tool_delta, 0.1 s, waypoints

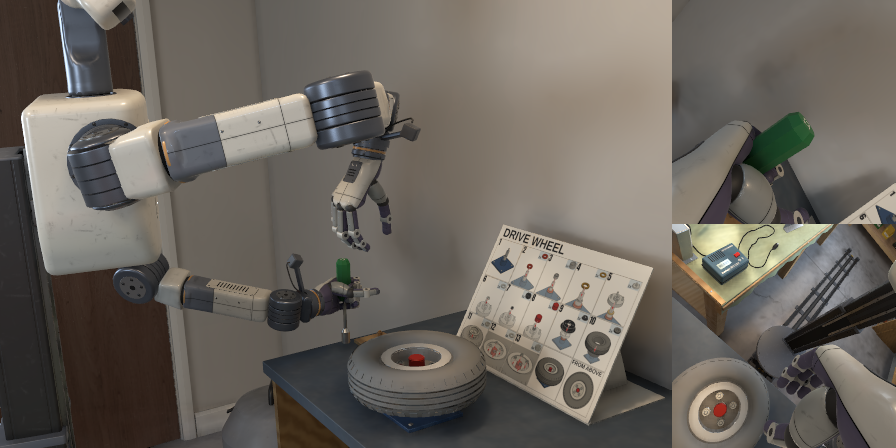R 46 369 1418, 29 94 20, -77 35 -53, 39, tips 15 19 125, 21 73 126, 4 74 126, -12 75 121, -28 77 109. L 46 579 1772, 100 3 5, 6 -6 -100, 14, tips 15 -7 124, 20 -36 72, 5 -36 69, -10 -34 62, -17 -26 81. Base. Camera 1562, -1 24 97, 100 6 0

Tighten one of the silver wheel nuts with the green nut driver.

R501500500500480445499t500500500i500500500m500501500l500500500 L509512498480499501502t500500500i500497495m501497495r500496496l501499496 B499500500
